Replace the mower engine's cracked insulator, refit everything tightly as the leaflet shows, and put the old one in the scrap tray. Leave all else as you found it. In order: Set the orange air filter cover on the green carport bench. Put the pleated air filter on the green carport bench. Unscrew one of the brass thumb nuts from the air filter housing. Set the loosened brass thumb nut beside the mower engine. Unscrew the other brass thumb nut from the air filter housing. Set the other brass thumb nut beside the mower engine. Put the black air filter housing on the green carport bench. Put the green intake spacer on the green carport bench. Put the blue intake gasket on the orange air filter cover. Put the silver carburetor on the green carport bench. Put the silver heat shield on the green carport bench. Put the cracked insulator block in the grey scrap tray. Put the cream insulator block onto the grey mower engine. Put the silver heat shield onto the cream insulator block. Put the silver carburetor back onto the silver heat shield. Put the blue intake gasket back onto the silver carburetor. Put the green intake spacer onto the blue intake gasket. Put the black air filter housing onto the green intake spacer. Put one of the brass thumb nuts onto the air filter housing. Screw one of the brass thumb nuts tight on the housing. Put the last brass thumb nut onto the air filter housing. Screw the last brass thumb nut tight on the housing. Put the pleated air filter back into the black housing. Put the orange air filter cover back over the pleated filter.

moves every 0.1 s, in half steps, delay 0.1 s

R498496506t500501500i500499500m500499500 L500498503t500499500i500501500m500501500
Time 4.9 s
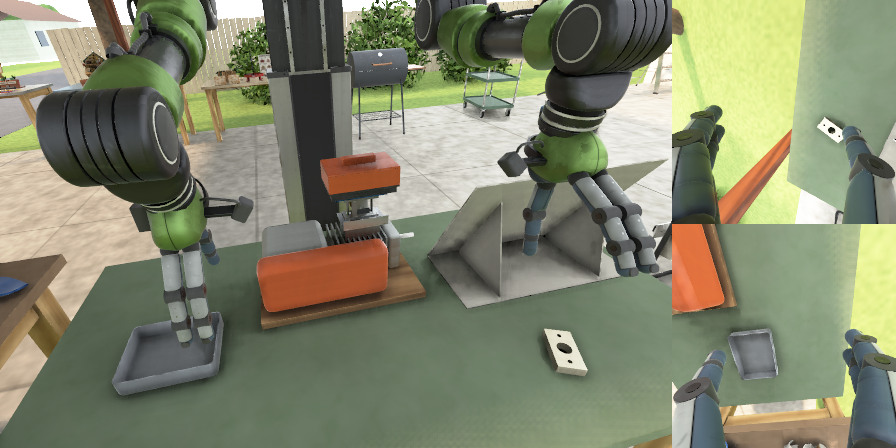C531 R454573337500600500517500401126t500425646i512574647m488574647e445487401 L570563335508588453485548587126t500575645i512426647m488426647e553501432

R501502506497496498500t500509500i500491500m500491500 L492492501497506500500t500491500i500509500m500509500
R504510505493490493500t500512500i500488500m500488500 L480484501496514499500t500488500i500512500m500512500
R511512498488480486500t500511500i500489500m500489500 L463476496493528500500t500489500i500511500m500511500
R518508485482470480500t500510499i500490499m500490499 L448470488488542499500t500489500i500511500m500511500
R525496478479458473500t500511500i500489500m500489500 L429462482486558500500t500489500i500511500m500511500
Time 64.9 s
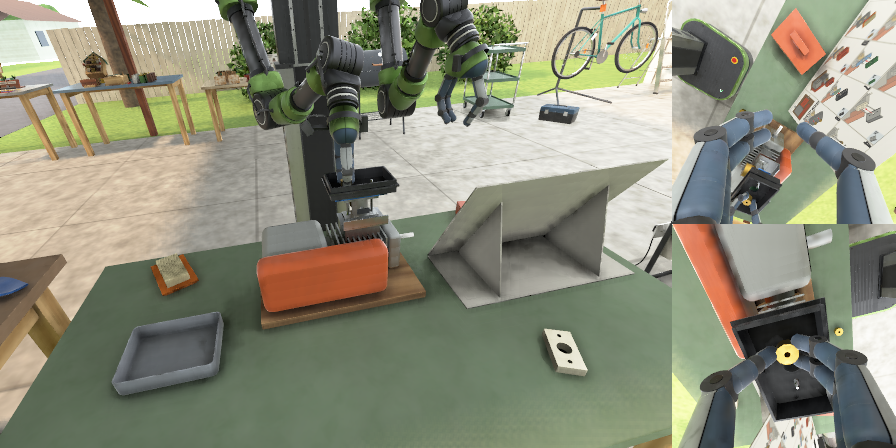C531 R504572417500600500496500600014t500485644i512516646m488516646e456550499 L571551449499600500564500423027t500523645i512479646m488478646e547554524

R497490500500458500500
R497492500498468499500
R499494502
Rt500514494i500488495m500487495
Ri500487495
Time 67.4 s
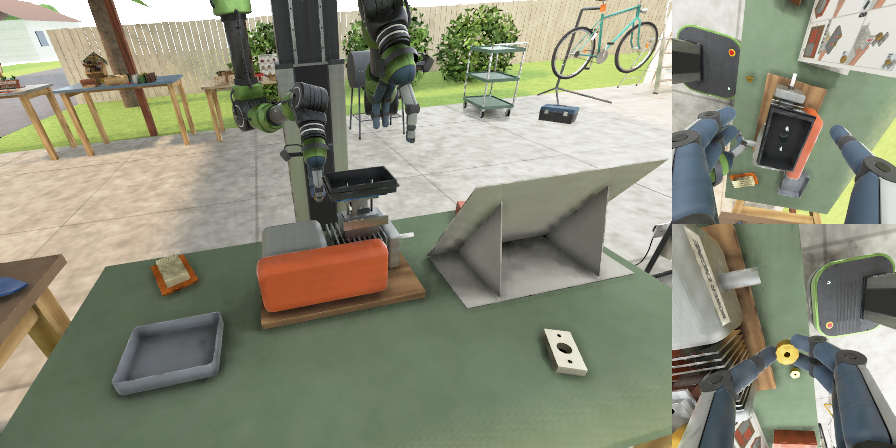C531 R485598450500600502488498599014t500485644i512516646m488516646e431559533 L528549427500600500534500406104t500561646i512440647m488440647e533548510

R495628511 L408562458499522502500
R497608508i500484493 L437570471497516500500
R499584504 L463564484
R500552503 L485546494
hold
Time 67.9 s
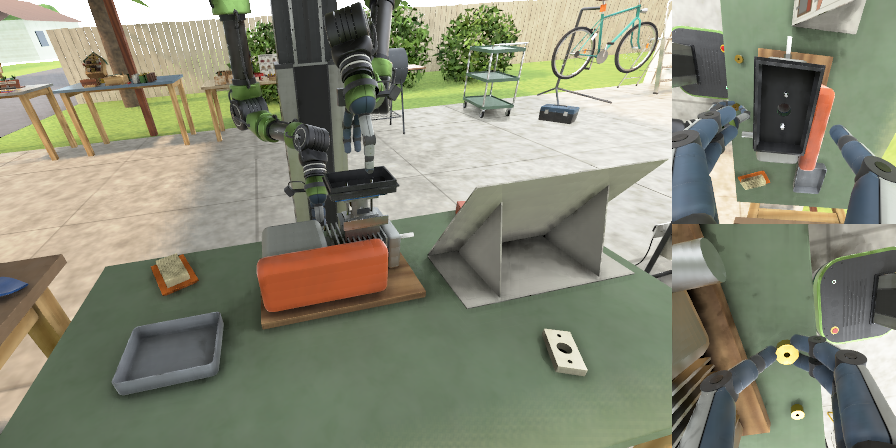C531 R484622452499600502489498599013t500485644i512515646m488516646e429559536 L511560419500600500521500402104t500561646i512440647m488440647e528547509

R500508503t500516493i500486494m500486494
Rt500512496i500489496m500489496
hold
Rt500512495
Rt500513495
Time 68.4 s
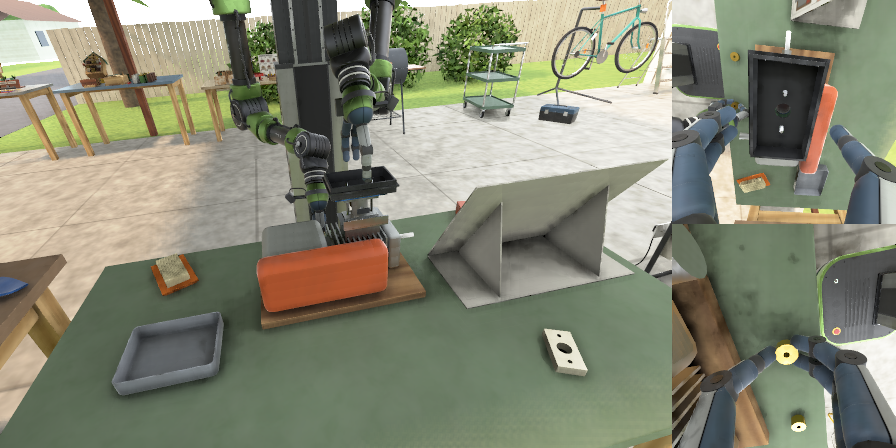C531 R485626452500600502489498599014t500485645i512515646m488515646e429559536 L510563419500600500520500402104t500561646i512440647m488440647e528547510

hold
R502498501
L502498504
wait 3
R502506501 L500520503
R500512503 L500540503
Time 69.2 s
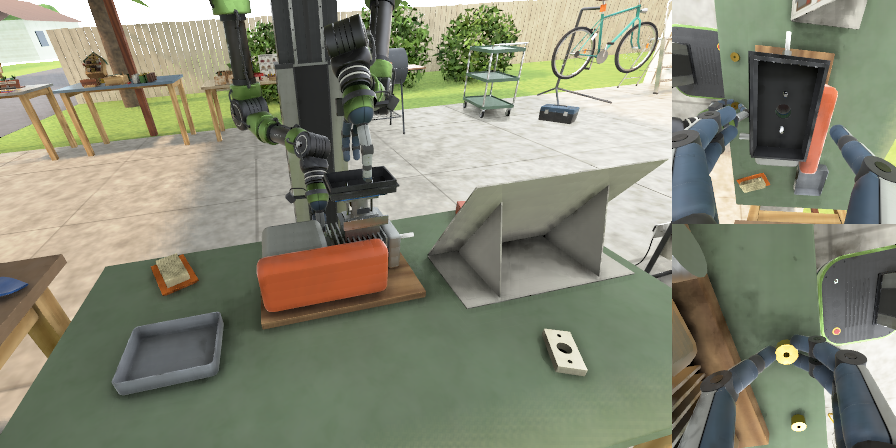C531 R485626452500600502489498599014t500485645i512515646m488516646e429559536 L511563419500600499520499402104t500561646i512440647m488440647e528547510

R499518502 L500552503
R499518502 L502548501
R500514500 L500532503
hold
L499506502500500500500
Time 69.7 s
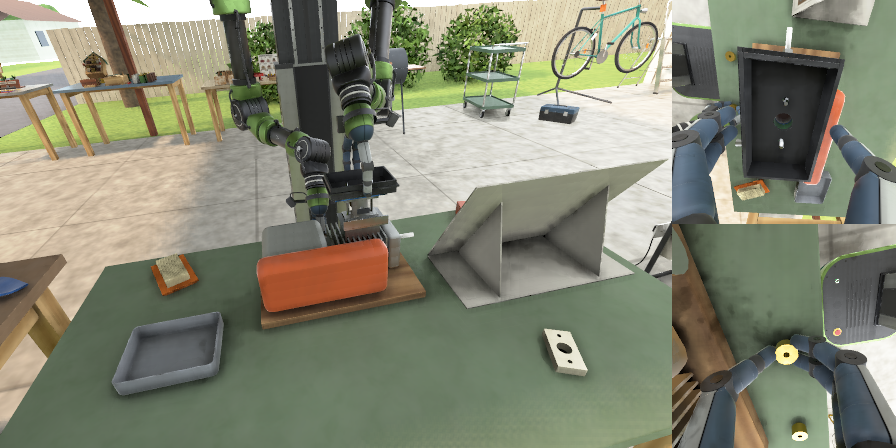C531 R485629452500600502489498599014t500485645i512515646m488516646e429559535 L511572419500600500520500402104t500561646i512440647m488440647e529549513

Rt500514494i500488495
Rt500516493i500486494m500487495
Rt500518492i500485494m500485494
Rt500514494i500488495m500488495 Lt500497500i500504500m500504500
R500498503t500505499i500496499m500496499 Lt500496500i500505500
Rt500499500i500501500m500501500 Lt500496500i500505500m500504500
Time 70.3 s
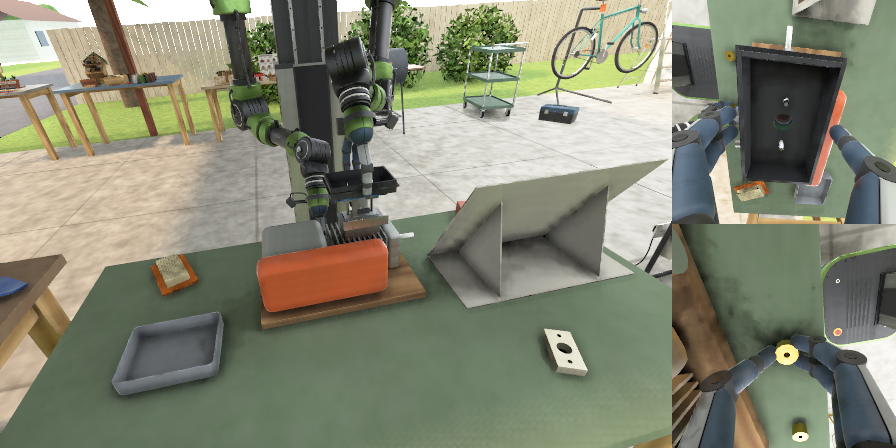C531 R485629452500600501489498599013t500485645i512515646m488516646e429559535 L511573419500600500520500402101t500559646i512442647m488442647e529549513

R500496503t500498500i500502500m500502500 Lt500496500i500505500m500505500
Rt500497500i500503500m500503500 Lt500496500i500505500
R500492503t500497500i500504500m500504500 Lt500496500i500505500m500505500
R500488500t500497500 Lt500500499i500501500m500501500
R500482500t500497500i500501500 Lt500494501i500506501m500505501
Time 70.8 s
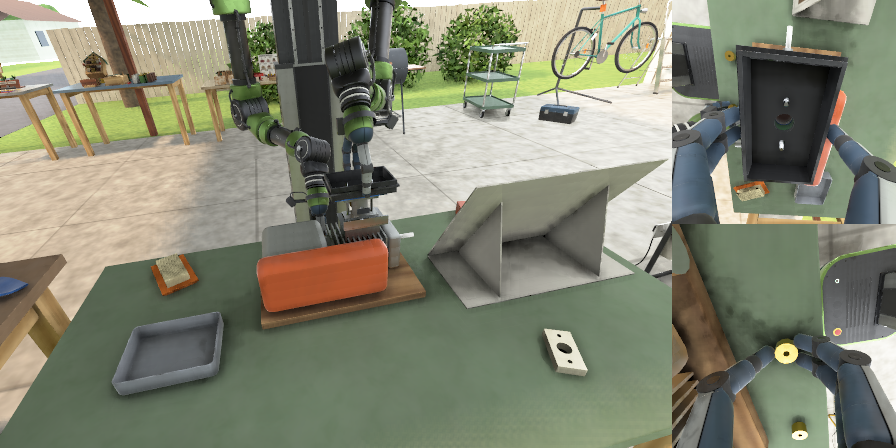C531 R485628452500600501489498599022t500481645i512520646m488520647e429559535 L510573419500600500520500402091t500555646i512447646m488446647e529549513

R499478502i500501500 Lt500487501i500511501m500510501
R500478503t500498500 Lt500481500i500514500m500514500
R500480503 Lt500483500i500514500
Lt500482500i500515500m500515500
hold
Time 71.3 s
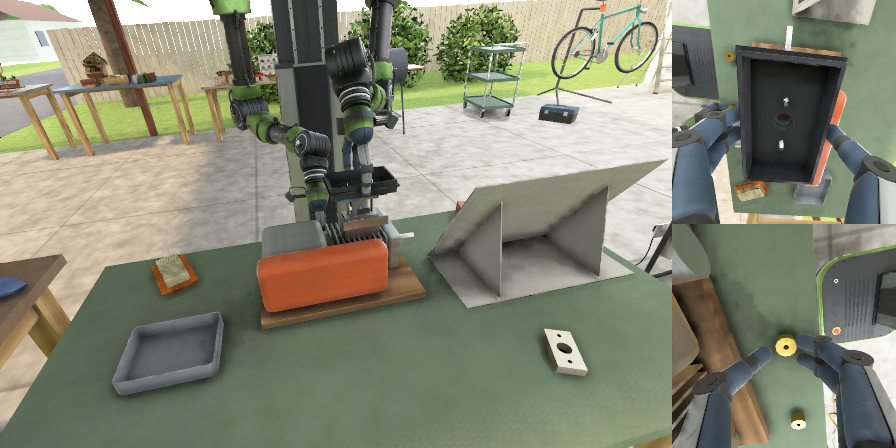C531 R485625452500600501489499599026t500478645i512521646m488521647e429559536 L511573419500600500520500402089t500553646i512448647m488447647e529549513

hold
hold
Rt500495500i500505500m500505500 L500486503
Rt500488500i500512500m500512500 L500472503
L502456501
L504450505
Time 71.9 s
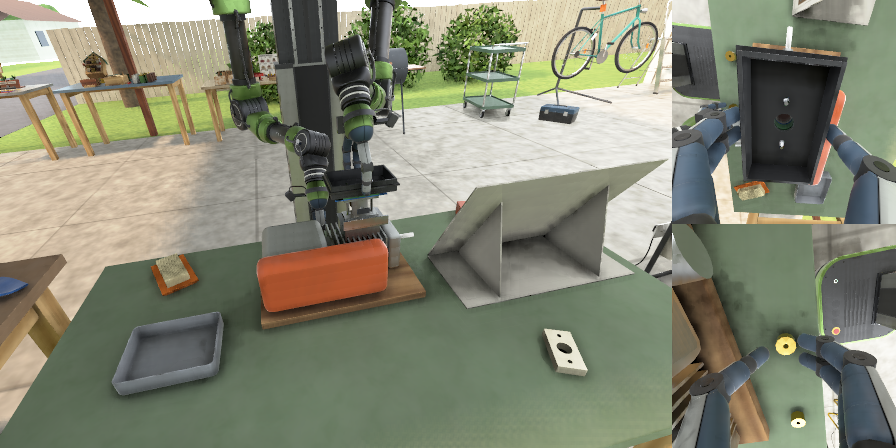C531 R485624452500600502489498599035t500473645i512525646m488526647e429559536 L511571419500600500520500402089t500553646i512448647m488447647e529549513

L524450522500496500500
L548456543500490500500
R500494503 L575472567502484501500
R500484503 L591486583502480501500
R502452501 L602504591502478501500
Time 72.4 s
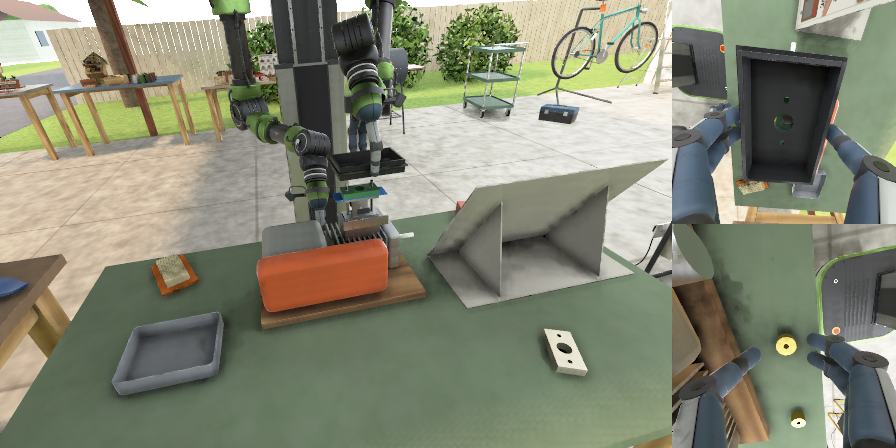C531 R485624452500600502489498599050t500466645i512533646m488533647e429559536 L516563424500600499524500403089t500553646i512448647m488447647e530550514

R503418500 L604518592503478500500
R505384496 L602534591503478500500
R505364493 L597550587503478500500
R508354489 L589566582501480498500
R514352483500498500500 L582582574501482498500
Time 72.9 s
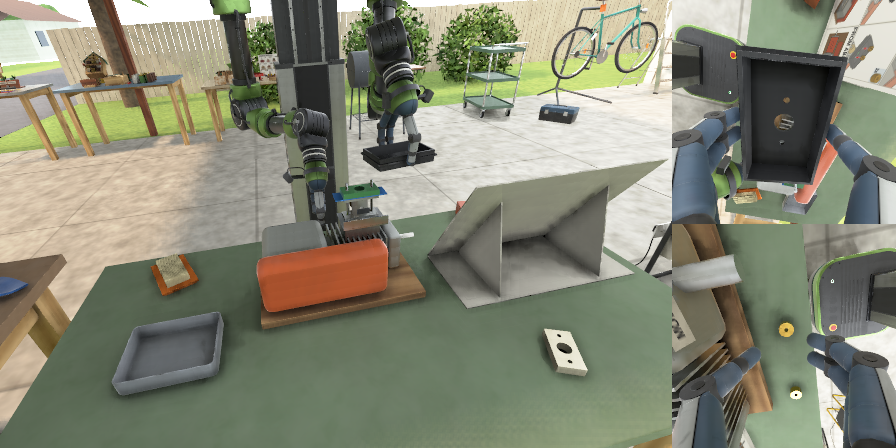C531 R485608452500600501489499599050t500466645i512533646m488533647e429559535 L537567441499600501539501408089t500553646i512448647m488447647e538556530

R523352474 L574598566501484498500
R528356466500496500500 L563610556500486500500
R539364451500496500500 L552620548500488500500
R549374437500494500500 L541628539500490500500
R562396419500494500500 L532632532
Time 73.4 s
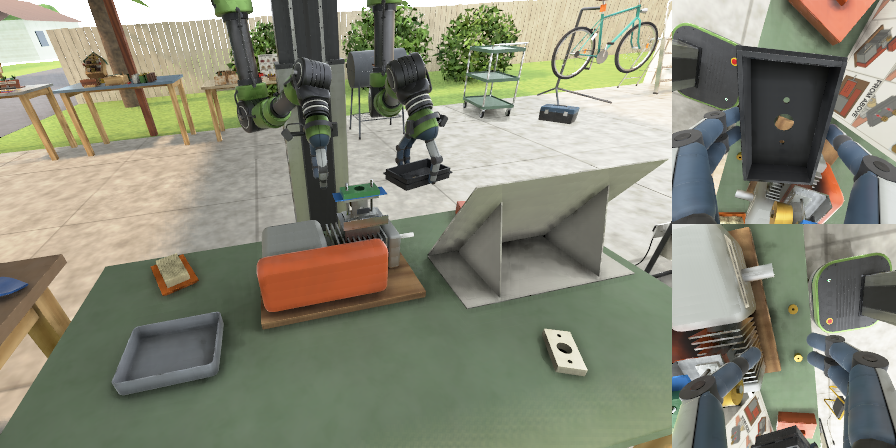C531 R490580446500600501487499599050t500466645i512533646m488533647e438558524 L551586453499600501548501413089t500553646i512448647m488447647e541559550

R572418407499492502500 L524636524
R582448396499492502500 L515634518498496499500
R582474396498492499500 L510630514
R568502413498492499500 L504610508
R549520437 L501586506
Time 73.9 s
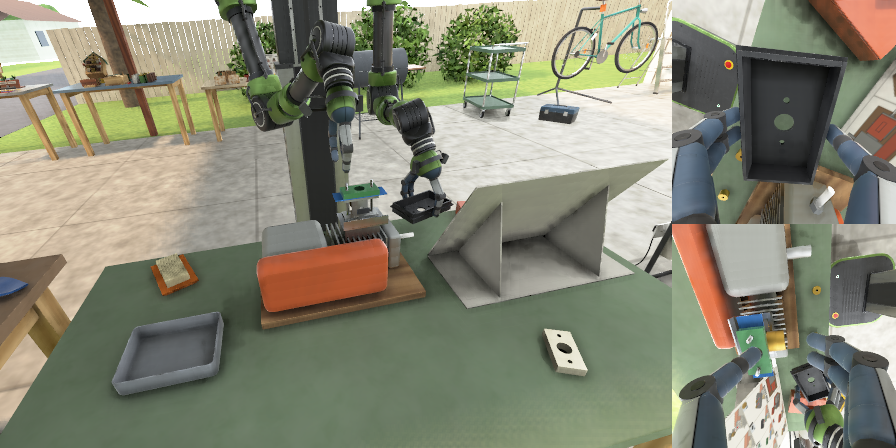C531 R504565427499600501482499598050t500466645i512533646m488533647e455552503 L556613458499600501552502414089t500553646i512448647m488447647e540559558

R527522465 L499554504
hold
L498508503500500500500
R500502500
hold
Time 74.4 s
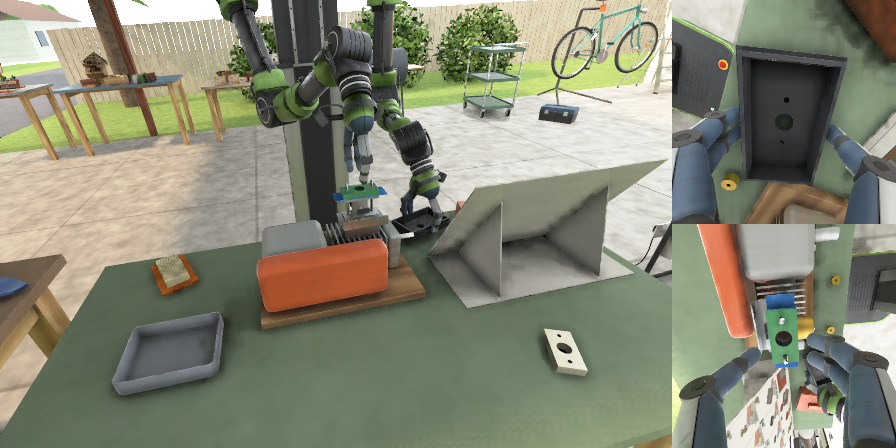C531 R511567419500600500480500598050t500466645i512533646m488533647e459548498 L556625458499600501552501415089t500553646i512448647m488447647e540559559

hold
hold
hold
L497498500
R496498502
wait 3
